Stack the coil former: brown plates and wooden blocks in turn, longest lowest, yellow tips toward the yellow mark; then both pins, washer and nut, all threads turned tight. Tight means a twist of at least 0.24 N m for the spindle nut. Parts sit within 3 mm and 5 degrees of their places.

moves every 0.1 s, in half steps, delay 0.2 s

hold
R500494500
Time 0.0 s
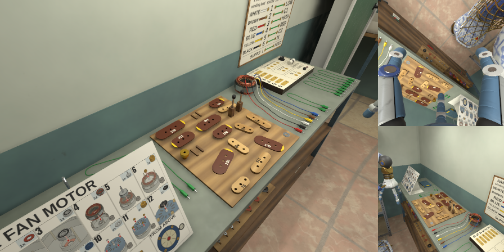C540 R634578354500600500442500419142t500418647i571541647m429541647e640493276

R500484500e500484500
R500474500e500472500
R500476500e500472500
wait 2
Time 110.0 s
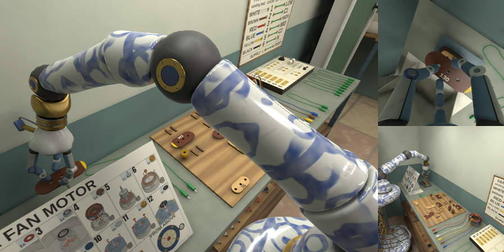C540 R414613334475594476566534567036t500486647i529514650m471513649e501531319

R500502500
hold
R503502499
hold
R500500500
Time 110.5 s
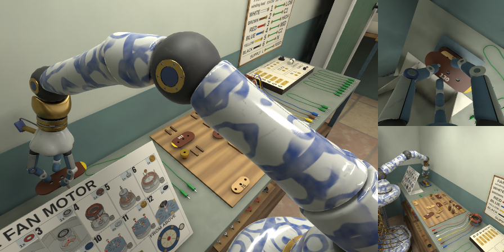C540 R414614334475594476566534567036t500486647i529514650m471513649e501531319

hold
hold
hold
R500504500
R500508500
R500508500
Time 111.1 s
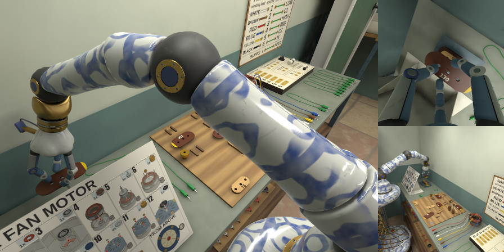C540 R414615334475594476566534567036t500486647i529514650m471513649e501531319

R500508500
R500508500
R500508500
R502506501
R502504501
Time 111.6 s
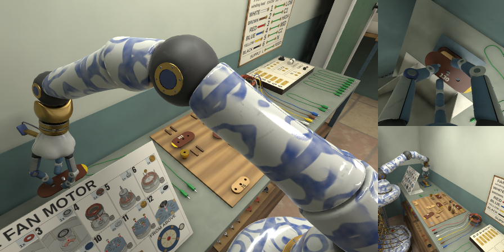C540 R414617334476594476566534567036t500486647i529514650m471513649e500532319

R500504500
hold
R500502500
R500502500
R500502500
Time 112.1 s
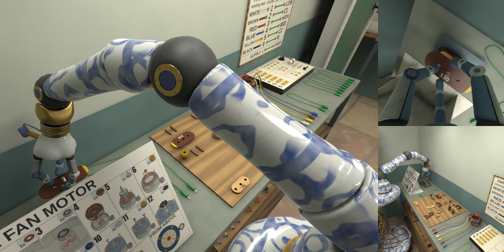C540 R414618334475594476566534567036t500486647i529514650m471513649e500533319

hold
hold
R500522500
R500548500
R500566500
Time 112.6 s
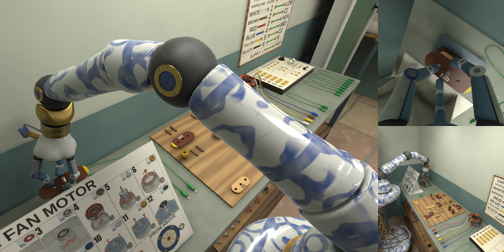C540 R414620334475594477566534567036t500486647i529515650m470513649e500534320

R500570500
R500556500
R500538500
R503518499
hold
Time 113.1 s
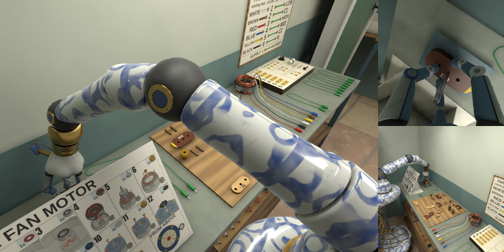C540 R414636334476594476566534567036t500486647i529515650m470513649e497542321

R500498500
hold
Rt500511497i508505500m492504500
Rt500516493i511506500m489506500
Ri512506500
Ri506504499m494505499
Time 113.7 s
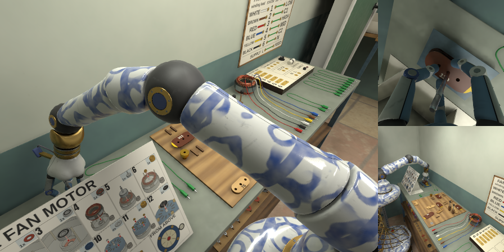C540 R414637334475594476566534567035t500492645i530517649m469515649e497542321

Ri500501498m501502498
Rt500501500i497500498m503501498
hold
Rt500502497
Rt500501498
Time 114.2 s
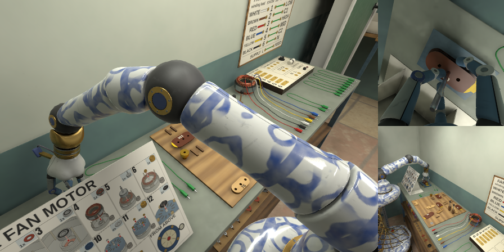C540 R414637334475594476566534567041t500502641i537521648m463520648e497542321

hold
Rt500498500
Rt500496500
Rt500494501
Rt500498499i511506499
Rt500490502i516509500
Rt500490502i516509500
Rt500489501i512507499
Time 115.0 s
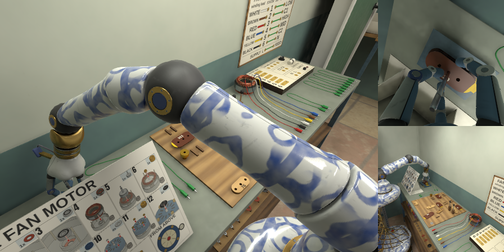C540 R414637334475594476566534567044t500498639i541523647m464520647e497542321

Rt500482505i509506499
Rt500481506i507504500
Ri505503500
Ri505503500
Rt500498500i505503500
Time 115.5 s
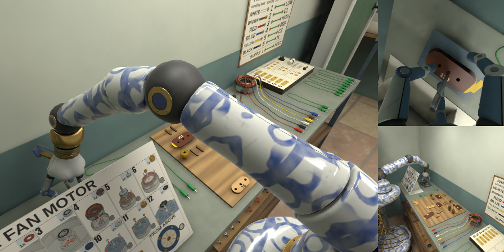C540 R414637334475594476566534567074t500473646i558534647m464520647e497542321

Ri505503500
Ri505503500
Ri504502500
hold
R500496500
R500478500
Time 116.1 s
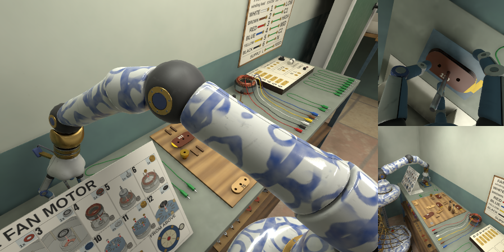C540 R414637334475594476566534567083t500470647i567539647m464520647e497542321

R502456501
R502430501
R505410503
R516400513
R533400528498502499500
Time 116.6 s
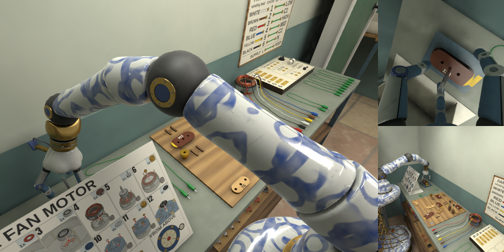C540 R414625335475594477566534567084t500470646i568539647m464520647e500534320

R554422548499508497500
R573450564501512494500e551456519
R584474572502518492500
R587492576503524490500
R587500576503526490500
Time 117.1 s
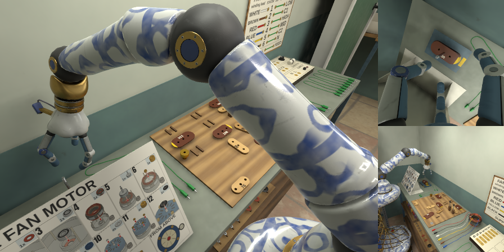C540 R430605349476595480573531560084t500470646i568539647m464520647e512520322

R587500576503526490500
R589500577501528489500
R589500577501528489500
R589500577501528489500
R587500576501528489500
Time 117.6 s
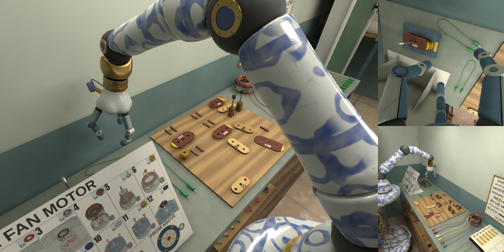C540 R454605370480597487589524539084t500470646i568539647m464520647e522515326

R587500576499526488500
R586502578499526488500
R588502579499528488500e526516533
R589504577498528490500
R589508577498528490500
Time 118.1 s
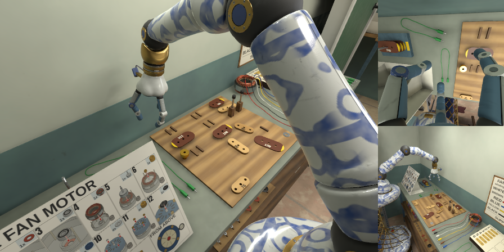C540 R475605389486599491597515517084t500470646i568539647m464520647e529517333

R585518575498526490500
R582532573497522492500
R577548569497518492500
R566570559500512496500
R552586547501506498500
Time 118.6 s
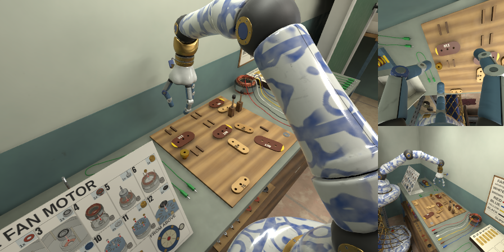C540 R499610410492599491600507493084t500470646i568539647m464520647e534528345

R536590530
R519584516
R506566505
R502544501
R500522500
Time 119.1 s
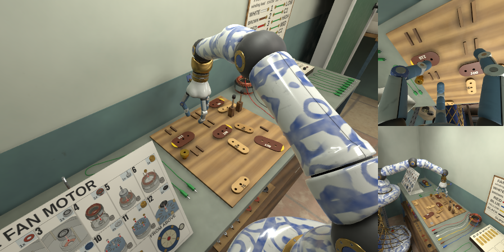C540 R509634420493599490599506489084t500470646i568539647m464520647e537543353

R498506499
R498500499
hold
hold
B499495500
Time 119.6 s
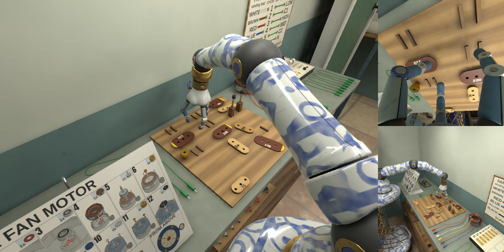C540 R509637420493599491599506489084t500470646i568539647m464520647e536545353

B497485500
B495475500
B493467500
B492461500
B491458500
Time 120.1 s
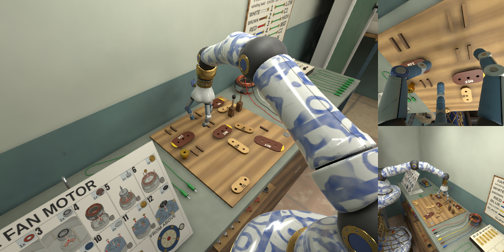C540 R517637426493599491599506489084t500470646i568539647m464520647e543545360

B491458499
B492460499
B493464500
B494472500
B496481500
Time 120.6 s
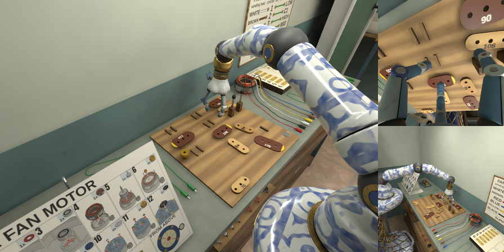C540 R534637443493599491599506489084t500470646i568539647m464520647e560545375

B498491500
hold
hold
hold
hold
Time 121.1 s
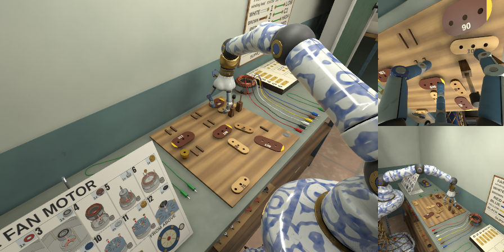C540 R537637445493599491599506489084t500470646i568539647m464520647e564545379

hold
hold
R496514498
R493526496
R491530495
R493524496
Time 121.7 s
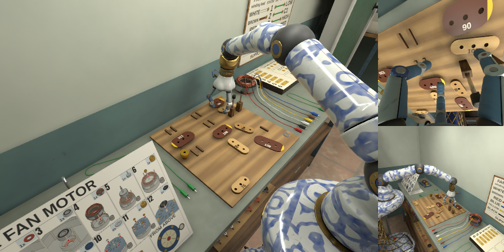C540 R537639445493599491599506489084t500470646i568539647m464520647e563546379

R496514498
hold
hold
hold
R500502500
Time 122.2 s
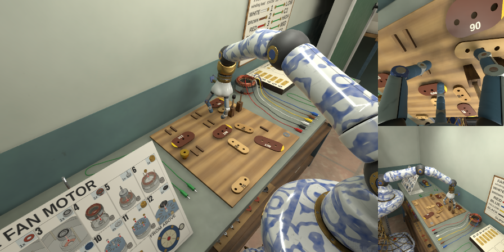C540 R535643444493599491599506489084t500470646i568539647m464520647e563548379

R500506500
R500508500
R500510500
R500510500
R500510500
R500500500
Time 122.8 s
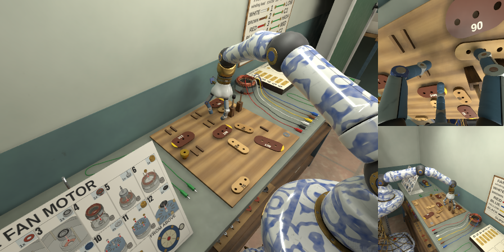C540 R535645444493599491599506489084t500470646i567539647m464520647e562549380

Ri501500499
hold
R501498498
hold
hold
R499500497i500500501
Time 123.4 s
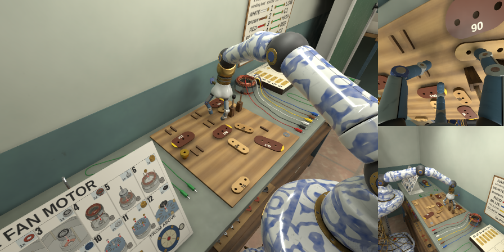C540 R535645444493599491599506489084t500470646i568539646m464520647e562549380

R493500492
R484502487
R481502484i499499500
R482502482
R482502482i497498500
R483500485i495498501
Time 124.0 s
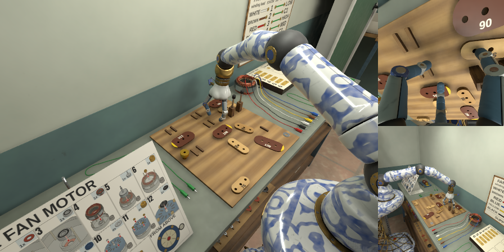C540 R532646442493599491599506489085t500470646i569540646m464520647e560547378

R483500485i493497502
R481500484i495498502
R481500484i497499502
R483500485i499499502
R483500485i500499502
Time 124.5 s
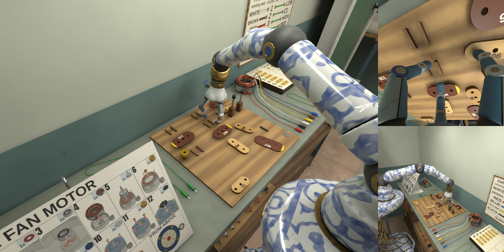C540 R527646437493599491599506489082t500470646i565538647m464520647e557544376

R483500485i502499501
R490500488i502499500
Ri501498499
Ri502500497
Ri504502496
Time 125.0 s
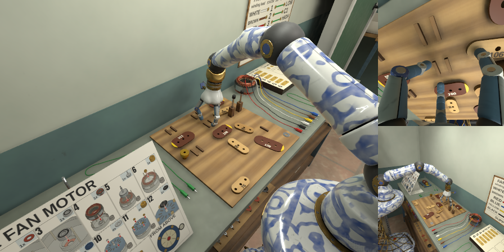C540 R524645434494599491599505489085t500470646i570539647m464520647e556542374

Ri501502497
R498500499i498501500
R492502494i497499502
R486502488i497499502
R482502486i496498503
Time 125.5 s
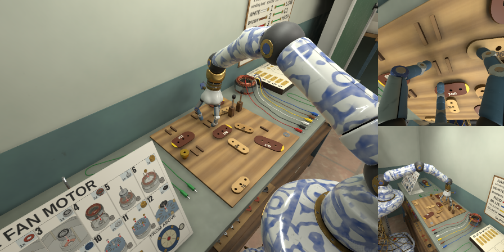C540 R523646433493599491599506489086t500470646i571541644m464520647e555542374

R482502486i493495504
R484502487
R488502489i492493505
Ri491493504
Ri491493504
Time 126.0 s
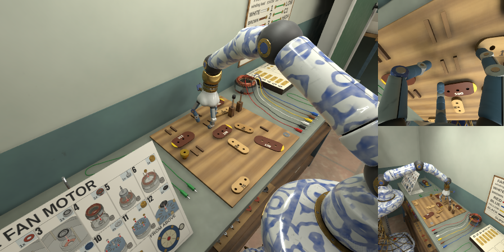C540 R519646430494599492599505489085t500470646i569540647m464520647e553541372

R499504497i490493503
Ri493496501
Ri498499499
Rt500497500i507505497m502500499
R500496500t500492500i502502497m503499499
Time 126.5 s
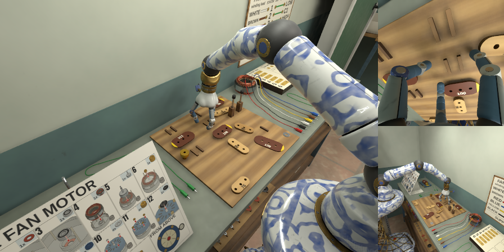C540 R519646429494599491599505489078t500470646i560534650m464520647e553541372

R500492500t500493500i495498498
R500484500i491495499m502499500
R500478500i490495500
R502468501i489494500
R503458504i489494500
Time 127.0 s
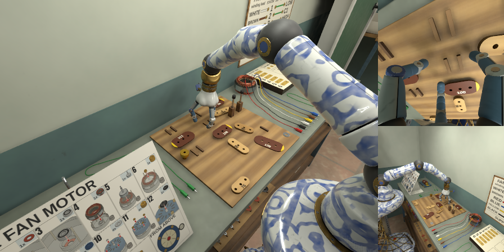C540 R519644429493599491599506489079t500462647i557533646m467519646e553539372

R507454508500486500500i490494500
R512456515501466498500i490494500
R517464520503450499500i490494500
R517476520503442499500i490494500
R517486520503438499500t500504499i497498499m505497499
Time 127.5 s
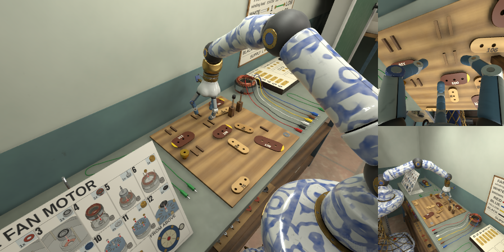C540 R521633432495599491600505506067t500462647i542524647m467519647e555535371

R514490521504438500500t500509498i492496498m512493497
R516492522504438500500t500499500i497498500m499501500
R519492521504438502500i498499501
R519496521504438502500
R518498523504438502500
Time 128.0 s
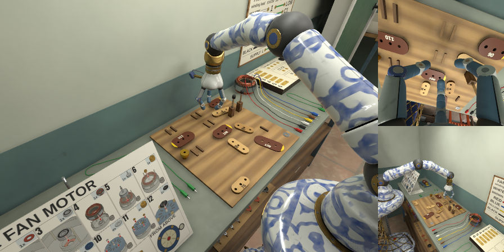C540 R526629438500600493576505565056t500464646i533519646m470517646e559538374

R517500520504438502500
R519500521504438502500
R518500523504438502500
R518502523504438502500
R519504521504438502500
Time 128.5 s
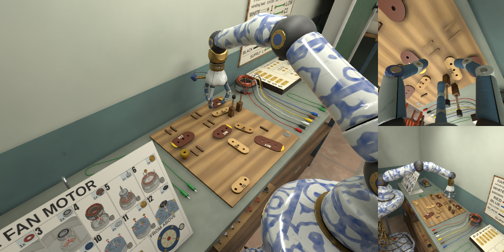C540 R530629444502600496532503595060t500462646i533519647m467519646e563541377

R519504521503438504500
R518506523503438504500
R518510523503438504500
R519520523501446503500
R523532525501456503500
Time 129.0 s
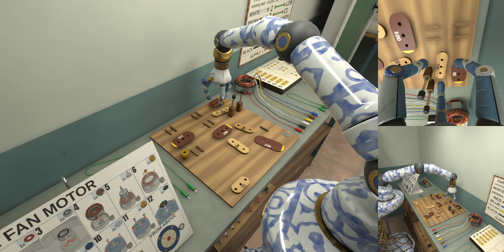C540 R535630450500600499473501596060t500462646i533519647m467519646e567545380

R519540521502470501500
R510540512
R503528504
R500512500
R500502500
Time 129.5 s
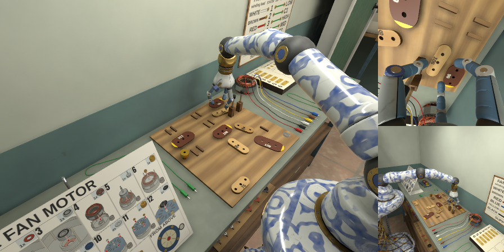C540 R539639455499600499447500585060t500462646i533519647m467519646e569554383

hold
hold
R500508500
R497524501
R497536501
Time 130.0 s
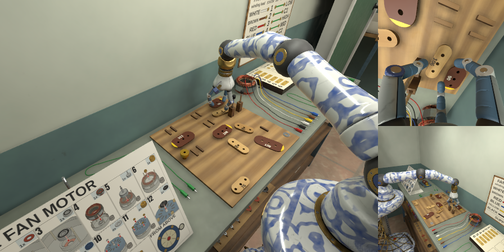C540 R539642455499600499447500585060t500462646i533519647m467519646e569555383

R498536499
R498528499
R500522500
R500514500
hold
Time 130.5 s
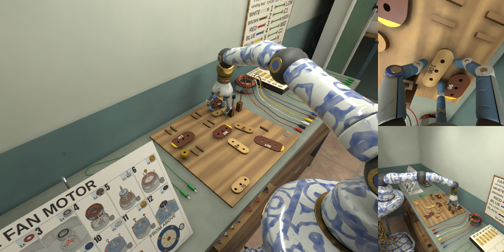C540 R539649455499600499447500585060t500462646i533519647m467519646e568561384

hold
hold
Rt500504500i496497500m504498500
hold
Rt500504500i495497500
Rt500504500i495498500m503498500
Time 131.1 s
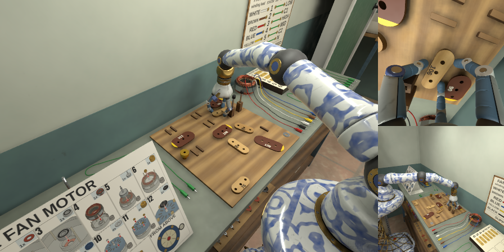C540 R539650455499600500447500585054t500466646i530517647m469518646e568561384

Rt500504500i495498500m503498500
Rt500499500i499500500
Rm503498501
Ri501500500m504498501
Rm504498500
Rm505497500
Rm505497500
hold
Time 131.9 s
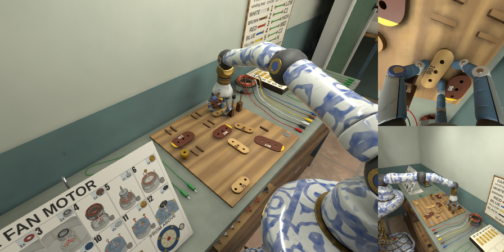C540 R539650455499600500447500585050t500465646i528516647m473516647e568561384

Rm505497500
Rt500502500i497498499m503498499
Rt500506499i493495498m506496498
hold
Rt500506498m505496498
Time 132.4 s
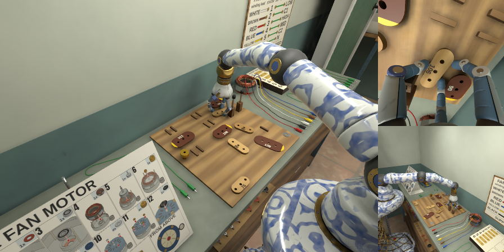C540 R539650455500600500447500585045t500466647i526516646m477514647e568561384

hold
Ri498496499m503495499
Rt500505499
hold
R500490500t500510498i494493498m506493497
R500476500t500512497i492492497m508491496
R498452499t500513497m508491496
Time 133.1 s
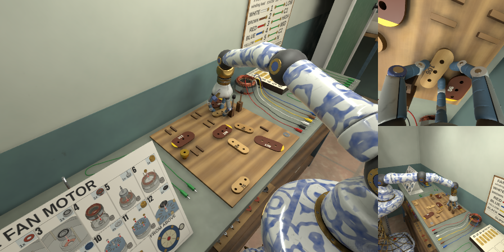C540 R539648455499600499447500585040t500466647i522514646m479513646e568561384

R496430495t500512496i495493497
R487412486m504491497e505438491
R476400477500498500500e504426484
R461400462i498492498m503490497
R444412447498496499500
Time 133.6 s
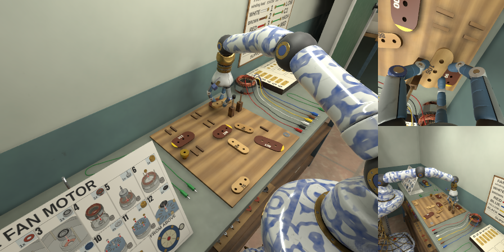C540 R535627451499600500447499585037t500466647i520513645m481512645e569546381

R430432435498494499500
R420452428498494499500
R416470423498494499500i499493498m503490497
R413484420499494502500
R412492417499494502500i500492499m502490498
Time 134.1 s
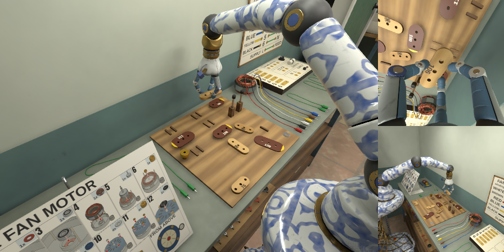C540 R514613432500600500442500582038t500465647i520512645m481512645e562528371

R414496418498494499500
R413498420498494499500
R411500419500494500500
R412500417499494502500
R413498420499494502500
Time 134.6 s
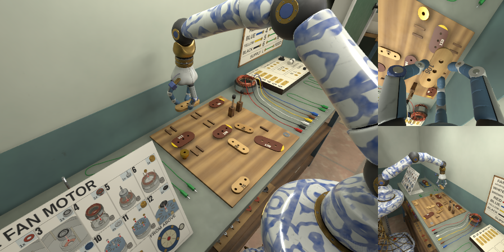C540 R493612412500600500438500579038t500465647i520512645m481512646e551523361

R413498420500494500500e457510474
R413500420500494500500
R413500420499492502500
R414498418499492502500
R414500418500494500500
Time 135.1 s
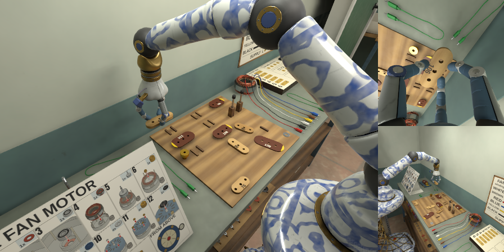C540 R467612387500600500433500574038t500465647i520512645m481512646e538526352

R413500420500496500500
R418502424
R427504431499498502500
R444506447
R462508465
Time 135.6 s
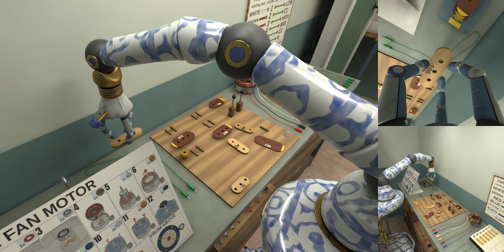C540 R445612366500600499431500572038t500465647i520512645m481512646e523537341

R479508480
hold
hold
hold
hold
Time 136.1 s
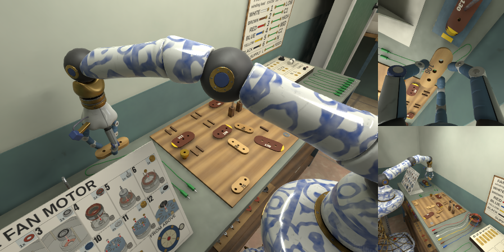C540 R441614363499600500431500572038t500465647i520512645m481512646e519543338

B500501500
B502508500
B504521500
B507534500
R496500495501500498500 B509543499
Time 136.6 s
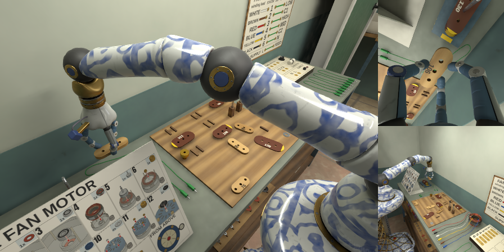C540 R439613360499600499431500572038t500465647i520512645m481512646e516543335

B510548499
B510549500
B509545500
B508537500
B505526499
